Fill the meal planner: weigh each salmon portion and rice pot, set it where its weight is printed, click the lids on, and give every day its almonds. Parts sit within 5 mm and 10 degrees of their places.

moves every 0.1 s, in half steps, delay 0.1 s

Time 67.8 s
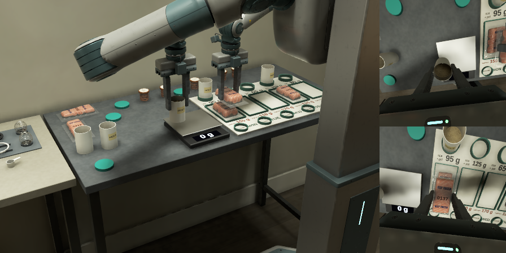C528 R541668633499600500587501549056e609575683 L493660597500600500588500548054e444597531

R626506580 L557496542
R625510579
R622514578502502499500 L514496507
R622518578
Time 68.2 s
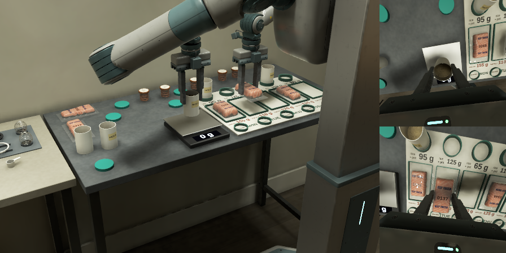C528 R561670647499600499587501548056e632572689 L501660604500600500588500548054e447601540

R609522568
R584526553
R557524533
hold
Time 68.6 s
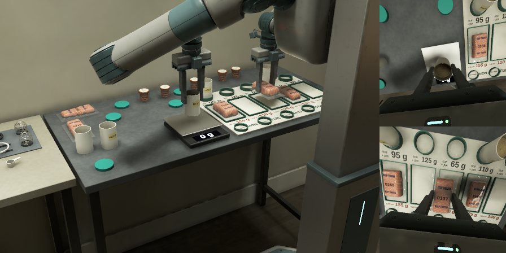C528 R577674658500600500588501548056e649572690 L502660604500600500588500548054e447601540

R511506506
hold
hold
hold
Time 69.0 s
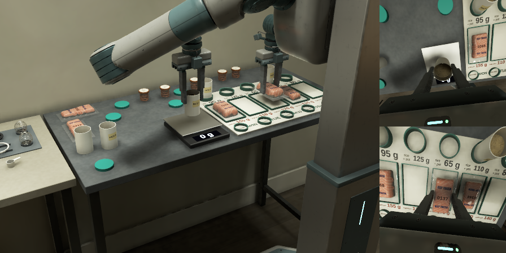C528 R580676659500600500588500548056e650572690 L501660604500600500588500547054e447601540

hold
hold
R499496498
hold
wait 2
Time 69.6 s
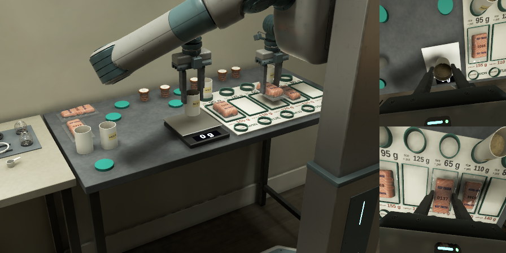C528 R579675659500600500588500548056e650572690 L502660604500600500588500547054e447601540

hold
R502512499e496502500 L501516497
R502524499 L503532496
R501538497 L502544495
R501540497 L501542497
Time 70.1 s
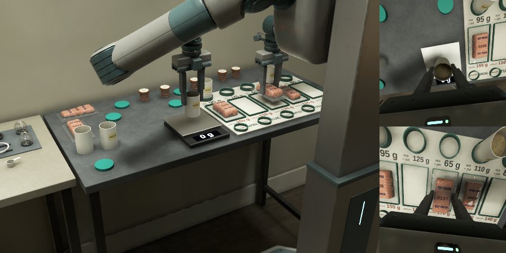C528 R579678659500600500588500548056e649574690 L502663604500600500588500547054e448602539

R501536497 L501530497
R502526499 L502516499501500502522
R502514499
R502506499
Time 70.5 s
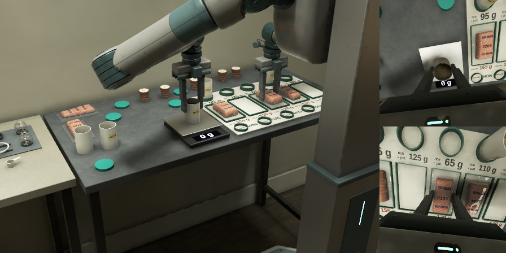C528 R579684659500600500588500548056e648577689 L502668604500600500588500547076e449604538

L501498497
R501500497500500500510
R501500497500500500508
hold
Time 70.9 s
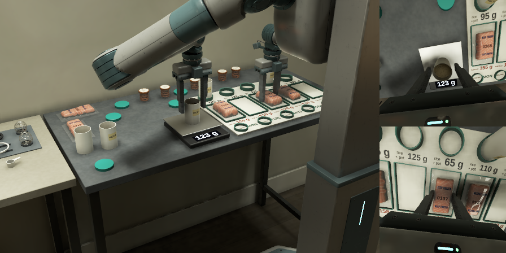C528 R579684659500600500588500548064e648577689 L502668604500600500588500548076e449604538

hold
L502496499
L502480499
R502496499 L502462499
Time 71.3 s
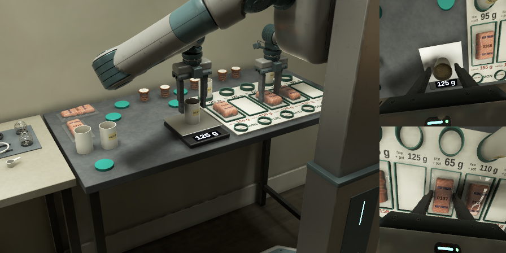C528 R579684659500600500588500548063e648577689 L502668604500600500588500548076e449604538

R502480499 L502440499
R501456497 L496428497e483466517
R498422496 L479432488500498500500e475456498
R491396491 L455444479500494500500
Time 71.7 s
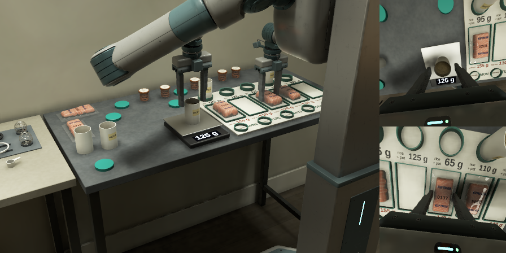C528 R579682659500600500588500548064e649576689 L501660604500600500588500548076e447601539

R469388477 L423464467500488500500
R446394459500500500504e442444512 L399478459499482498500
R420410442e403458505 L383492453499476498500
R404428432499500498507e380470499 L375502450500472500500
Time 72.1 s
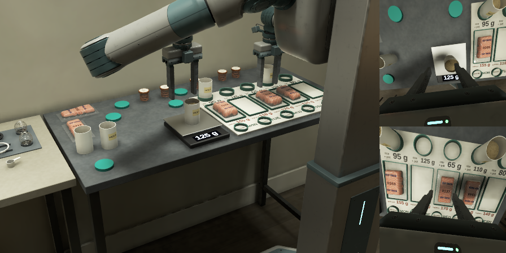C528 R574663655499600500588501548068e642565691 L489653599500600500584500554076e440589526

R394446424e368484491 L373508451500470500500
R390460421500500500503 L376510452501468502500
R389470417 L376512452501466502500
R386476416 L378514451501466502500
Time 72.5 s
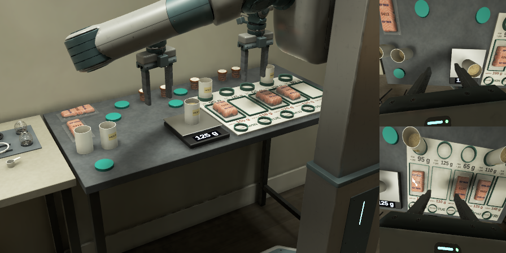C528 R556655643500600500588500548075e620563689 L468654591500600500574500567076e438579509

R386482416 L378516451501468502500
R386486416 L379516453500470500500
R384492417 L379518453500472500500
R384494417 L387518456500476500500
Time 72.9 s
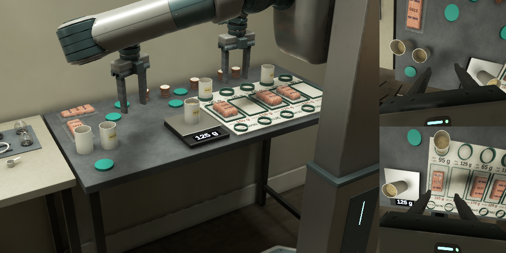C528 R539652631500600500588500548075e603564683 L450657584500600500562500578076e439572501

R384496417 L405516463499484503500
R386498416 L431510470499490503500
R389500417 L461506483
R392502420 L482500491501498502500
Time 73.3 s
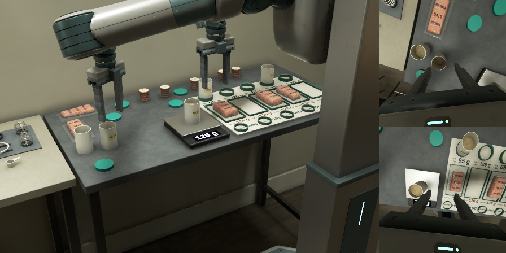C528 R520652617501600500588499548075e583566671 L433660577501600500553500585076e439568496

R410502434
R432502450
R460502470
hold
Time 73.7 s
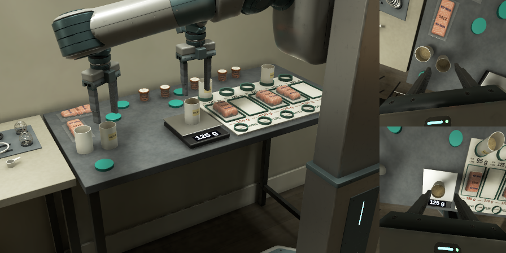C528 R503652605501600500588499548075e567568657 L431661576500600500552500585076e439567495

hold
hold
hold
hold
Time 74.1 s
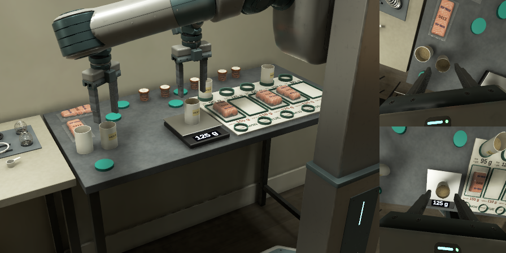C528 R501653604500600500588500548075e567568656 L431661576500600500552500585076e439567495

R502512499 L504512498
R502528499 L504528498
R503554501 L504554500
R503570501 L502570499
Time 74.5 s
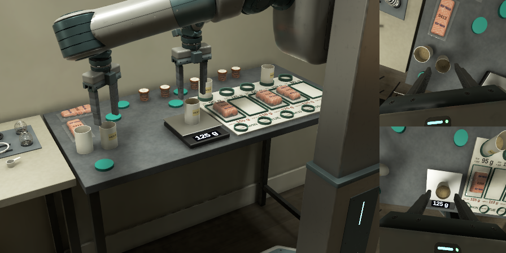C528 R501657604500600500588500548075e567571655 L431665576500600500552500585076e439569496

R503568501 L502570499
R504556498 L502556499
R502532499 L503534496
R504516498 L504514498
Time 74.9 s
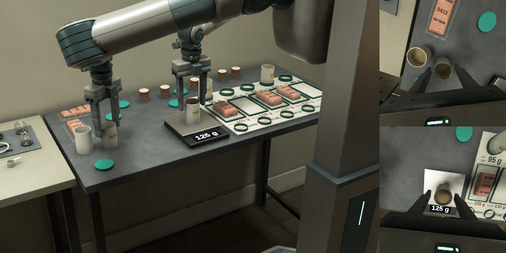C528 R501667604500600500588500548075e567577654 L431675576500600500552500585076e440574498

hold
hold
hold
R503498501500500500472 L502498499500500500471
hold
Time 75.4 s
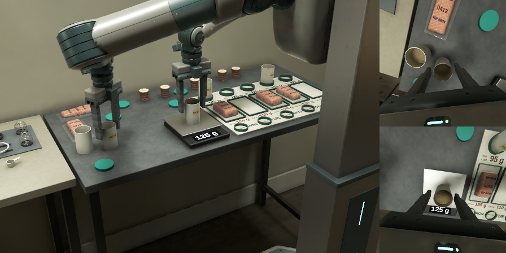C528 R501668604500600500588500548075e567577653 L431676576500600500552500585071e440575498

hold
hold
hold
R504498498500500500492 L504498498500500500493
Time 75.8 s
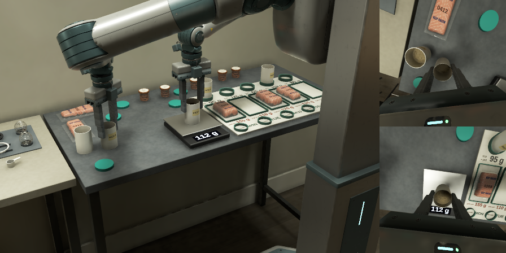C528 R501668604500600500588500548054e567577654 L431676576500600500552500585054e440575498

R504488498 L504488498
R504472500 L504474500
R508448512 L516458506
R518426529 L537448514500504500500
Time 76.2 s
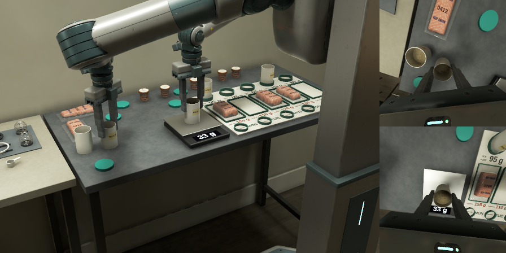C528 R501666604500600500588500548054e567575655 L431674576500600500552500585054e440573497

R532416554 L566446524500508500500
R543416577 L593452534500516500500e495504522
R553426595 L614460542500520500500
R558436605 L623468546500526500500
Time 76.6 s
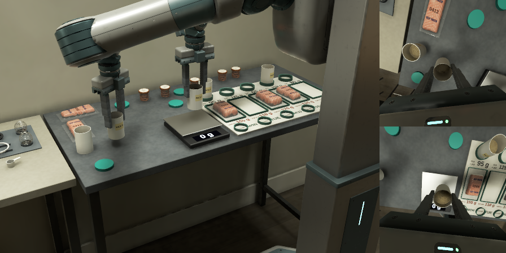C528 R505654611500600500588500548054e572568662 L439667579500600500556500583054e439573498

R560448611 L628474546500530500500
R561456613 L627480545500532500500
R562466614 L628482546500532500500
R563474616 L628486546500534500500
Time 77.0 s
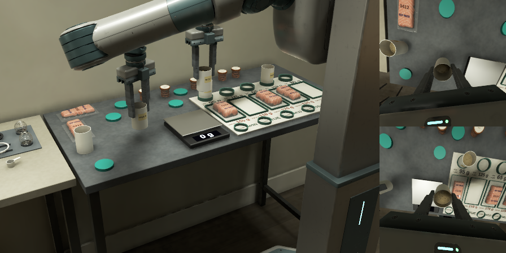C528 R515645632500600500588500548054e589560676 L461662588499600500570500572054e439581509

R564482618 L628488548500532500500
R564492618 L628490548500532500500
R564502618 L628490546499528498500
R564514618 L625492545499526498500
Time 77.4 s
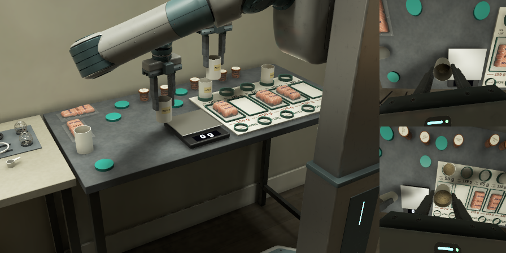C528 R525642651500600500588500548054e604558684 L482661597499600500582500558054e442592524

R562530614 L611492539500520500500e529552601
R559550607 L590496531500514500500
R550570594 L560496520
R541590574
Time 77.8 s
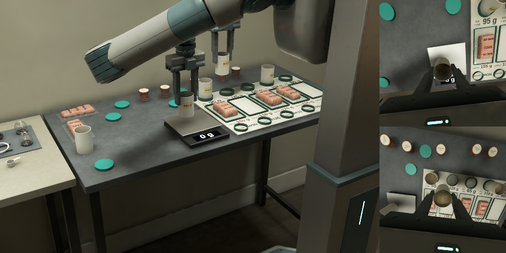C528 R534648670500600500588500548054e616561688 L499660603499600500588500548054e446600539

R528592551 L514498502
R517580527
R510554511
R505528502
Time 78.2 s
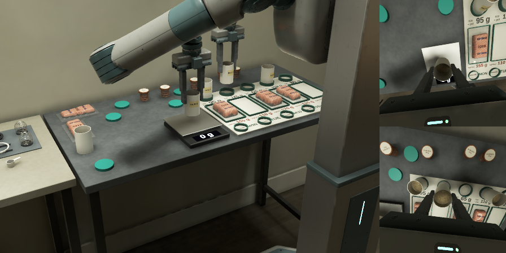C528 R538663679500600500588500548054e619569687 L502660604500600500588500548054e447601540

hold
hold
hold
R502498499
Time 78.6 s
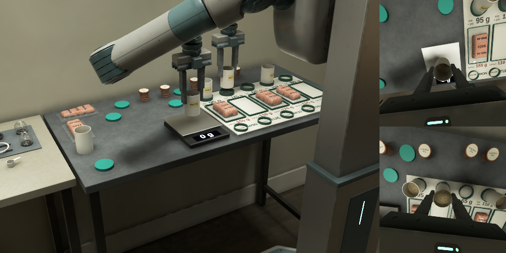C528 R538665679500600500588500548054e619570687 L502660604500600500588500548054e447601540

R502500499 L502500499
R502510499 L502516499
R502520499 L503532496
R503530501 L503542496
R503534501 L501540497
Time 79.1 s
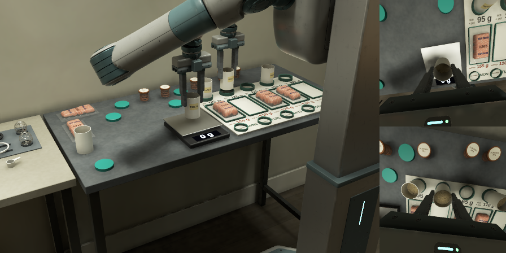C528 R538668679500600500588500548054e618571687 L502663604500600500588500548054e447602540

R504532498e490516493 L502526499
R504526498 L502514499500500500522
hold
hold
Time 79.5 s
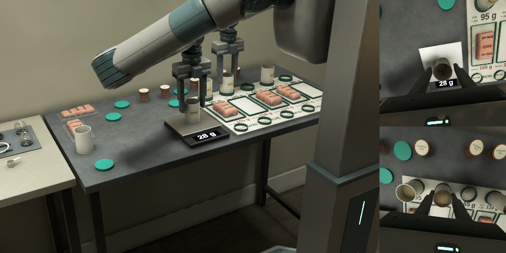C528 R538673679500600500588500548054e617574686 L501668604500600500588500548076e448604538

R502500499
R502500499500500500514
hold
hold
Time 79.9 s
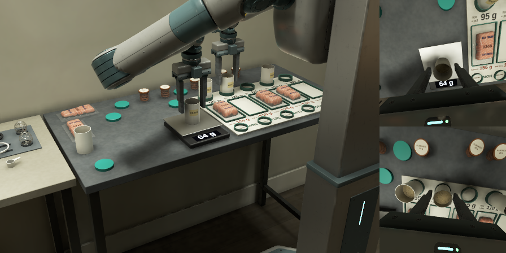C528 R538673679500600500588500548068e617574686 L501668604500600500588500548076e448604538

hold
L504494498
L504478498
R504494498 L502458499
R504478498 L502438499
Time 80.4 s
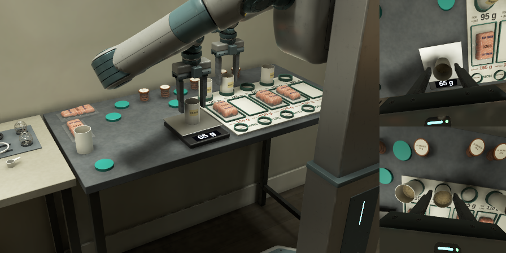C528 R538673679500600500588500548068e617574686 L502666604500600500588500548076e448603539

R502458499 L495430498
R502436499 L472438497
R500426491 L442454498
R487426467 L407476499
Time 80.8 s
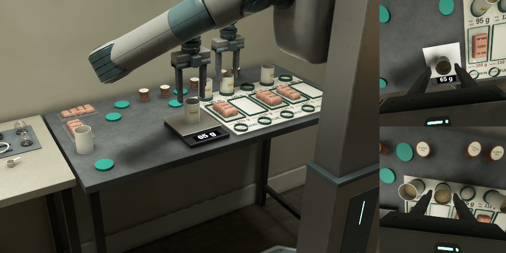C528 R538667679500600500588500548068e618569687 L499656604500600500588500548076e445597538

R473436438500500500503 L381492500
R455450408 L367504498
R446462388 L360510499
R441472378 L360516499
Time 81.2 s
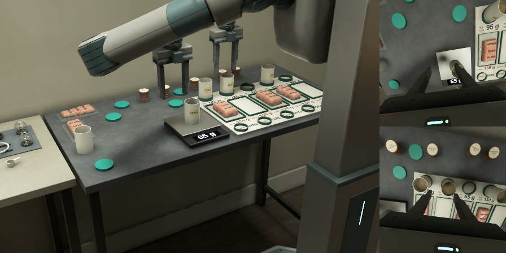C528 R533657669500600500588500548071e612565686 L480655604501600499588500548076e440589527

R439478374500500500505 L360518499
R440484371 L363520500
R439488369 L361522501
R439492369 L362524498e493478485
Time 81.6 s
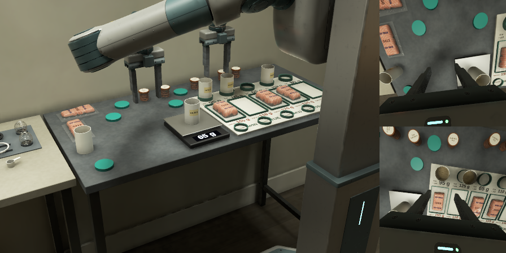C528 R523654648500600501588500548076e597565680 L457659604501600499588499548076e439584521

R440492371 L362526498
R439494369 L362526498
R440496371 L363526500
R440498371 L363526500
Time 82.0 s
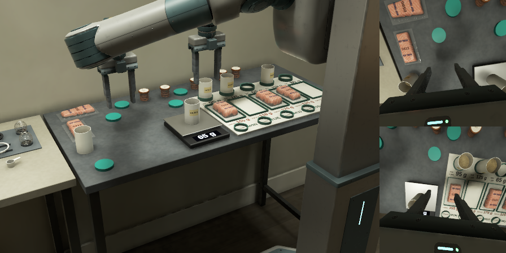C528 R513653627500600501588500547076e581567670 L434663603501600499588499548076e438582520

R441498378 L364528502502500504500
R452498397 L366530501
R464498422 L372528500
R481498454 L394522499
